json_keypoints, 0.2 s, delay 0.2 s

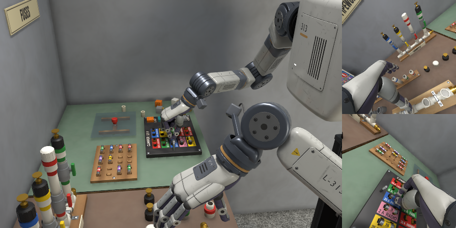R 443 -256 41, 2 0 -100, 100 -4 2, 0, tips 14 39 124, 17 51 125, 6 43 71, -10 40 63, -21 39 57. L 470 298 204, 0 1 -100, -100 0 0, 96, tips 15 12 123, 21 -106 124, 4 -106 125, -13 -107 122, -28 -104 102. Base. Camera 557 707 629, -10 -88 -46, -99 11 0
{"right": {"points": [441.3, -255.8, 161.0, 433.4, -255.6, 40.9, 453.4, -256.4, 41.2], "thumb": [14.1, 39.4, 124.5], "index": [16.7, 50.6, 125.4], "middle": [6.0, 43.4, 71.4], "ring": [-9.8, 39.9, 63.3], "little": [-21.4, 39.0, 57.3]}, "left": {"points": [469.3, 297.6, 324.2, 411.6, 298.4, 204.1, 527.6, 298.4, 204.3], "thumb": [15.0, 12.0, 123.1], "index": [21.1, -105.7, 124.2], "middle": [4.0, -106.2, 125.3], "ring": [-12.5, -106.9, 121.5], "little": [-28.1, -104.4, 102.2]}, "base": [0.0, 0.0, 0.000]}

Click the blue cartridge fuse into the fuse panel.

{"right": {"points": [441.0, -256.3, 142.1, 431.1, -255.3, 22.1, 451.1, -256.1, 22.1], "thumb": [15.8, 47.9, 122.3], "index": [17.7, 42.6, 122.4], "middle": [6.0, 43.5, 67.5], "ring": [-9.7, 40.9, 60.5], "little": [-20.4, 40.0, 55.3]}, "left": {"points": [471.2, 296.9, 323.5, 413.2, 297.8, 203.5, 529.2, 297.9, 203.5]}, "base": [0.0, -0.1, 0.000]}
